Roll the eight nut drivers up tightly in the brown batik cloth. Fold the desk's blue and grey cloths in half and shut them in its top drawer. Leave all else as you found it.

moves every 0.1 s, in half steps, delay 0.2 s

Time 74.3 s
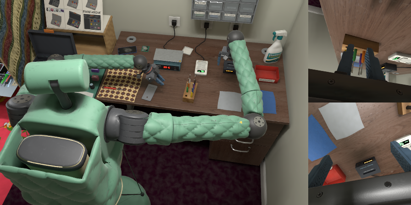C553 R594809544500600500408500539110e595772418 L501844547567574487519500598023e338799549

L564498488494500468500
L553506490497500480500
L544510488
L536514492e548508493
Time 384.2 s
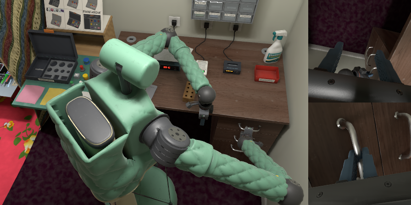C553 R636902491540555573490582444011e622794351 L549828466500600500518500598060e503780582

R494502508
R494502511
hold
R497496500500500500500
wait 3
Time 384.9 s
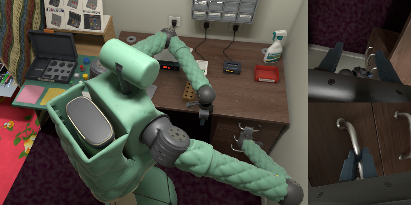C553 R636902491539556573489582444011e622794351 L550828466499600500518500598060e503781582

R498496503
hold
R498496499500500500500
hold
hold
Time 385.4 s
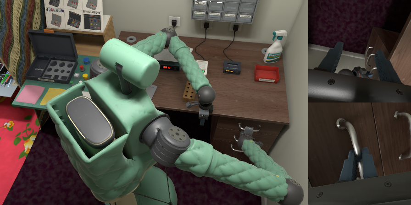C553 R636902491539556573489582444011e622794351 L549828466499600500518500598060e503780582

hold
R498496499500500500524
hold
hold
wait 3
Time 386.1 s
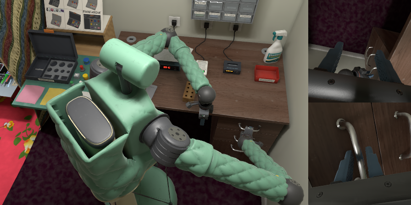C553 R636902490539556573489582444035e622794351 L549828466499600500518500598060e503780582

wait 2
R496494499
R491488488500500497500
R485480476
R483476472
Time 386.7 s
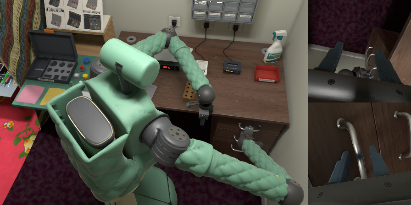C553 R635901490540556573489582444035e621793350 L550828466499600500518500598060e503780582

R482474474
R483476472
R482474471
R481470468
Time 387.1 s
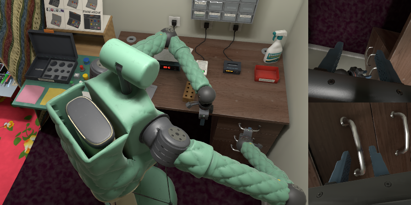C553 R631896483540555573490582443035e621790343 L549828466500600500518500598060e503780582

R479468464
R478466463e497476470
R477466465
R479466464
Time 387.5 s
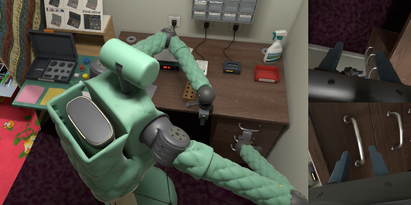C553 R628891475540556573490582443035e620785335 L549828466499600500518500598060e503780582

R478468463
R478466463
R478466463
R476464462
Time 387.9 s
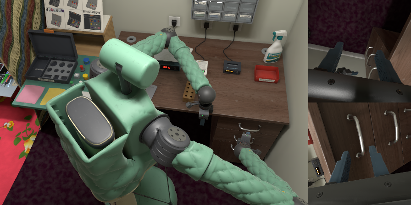C553 R623884467540555573490582443035e617780326 L549828466499600500518500598060e503780582

R480468467
R486482482
hold
R499498502
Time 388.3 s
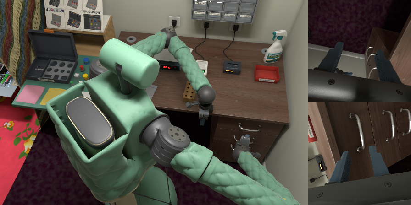C553 R619878461540555573490582443035e615776318 L549828466500600500518500598060e503780582

hold
hold
hold
hold
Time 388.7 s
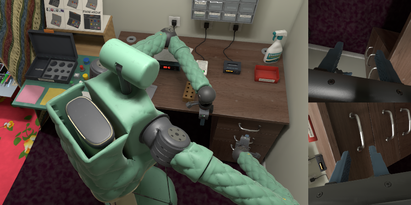C553 R620878461540555573490582443035e615776318 L550828466499600500518500598060e503780582

hold
hold
hold
hold
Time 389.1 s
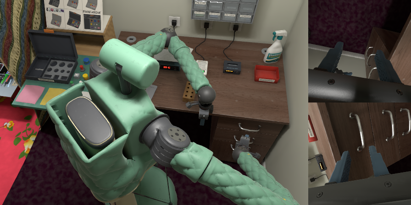C553 R619878461540555573490582444035e615776318 L549828466499600500518500598060e503780582

hold
hold
hold
hold
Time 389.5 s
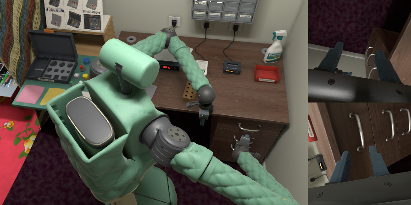C553 R620878461540555573490582444035e615776318 L550828466499600500518500598060e503780582

done
